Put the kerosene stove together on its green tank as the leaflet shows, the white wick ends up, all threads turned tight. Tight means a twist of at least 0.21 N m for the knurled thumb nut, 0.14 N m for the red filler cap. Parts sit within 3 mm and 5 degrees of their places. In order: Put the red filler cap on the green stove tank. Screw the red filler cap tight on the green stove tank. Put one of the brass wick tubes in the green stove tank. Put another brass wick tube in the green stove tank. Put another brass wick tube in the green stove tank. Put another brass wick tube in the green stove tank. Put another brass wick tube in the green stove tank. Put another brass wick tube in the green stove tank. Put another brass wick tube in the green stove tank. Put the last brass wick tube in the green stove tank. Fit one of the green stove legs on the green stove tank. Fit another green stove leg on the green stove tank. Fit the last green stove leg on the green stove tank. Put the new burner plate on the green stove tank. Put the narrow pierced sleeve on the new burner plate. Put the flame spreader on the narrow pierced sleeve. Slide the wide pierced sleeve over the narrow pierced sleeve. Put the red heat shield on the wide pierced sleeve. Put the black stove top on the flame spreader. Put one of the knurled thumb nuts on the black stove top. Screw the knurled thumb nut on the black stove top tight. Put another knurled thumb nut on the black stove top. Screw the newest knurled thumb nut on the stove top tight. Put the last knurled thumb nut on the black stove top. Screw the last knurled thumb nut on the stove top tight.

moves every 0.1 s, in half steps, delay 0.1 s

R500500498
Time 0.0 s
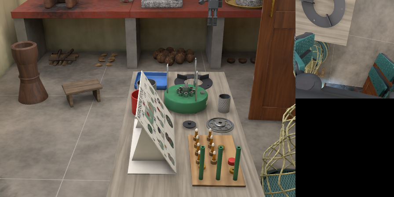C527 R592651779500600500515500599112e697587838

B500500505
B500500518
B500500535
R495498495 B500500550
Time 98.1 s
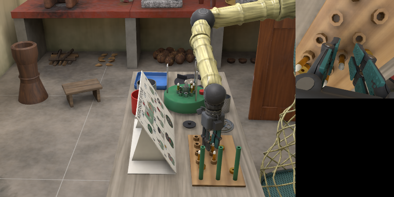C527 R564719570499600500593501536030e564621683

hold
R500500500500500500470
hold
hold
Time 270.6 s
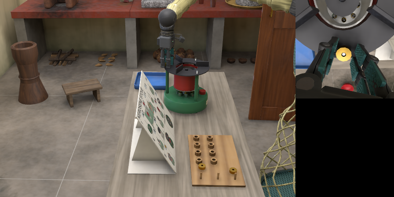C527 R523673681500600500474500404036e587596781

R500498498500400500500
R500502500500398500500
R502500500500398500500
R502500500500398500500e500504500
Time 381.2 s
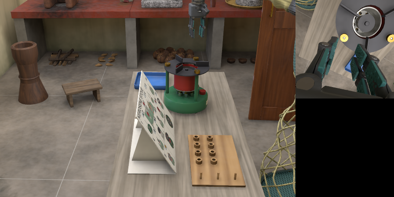C527 R561641700500600500401500483038e615589807

done
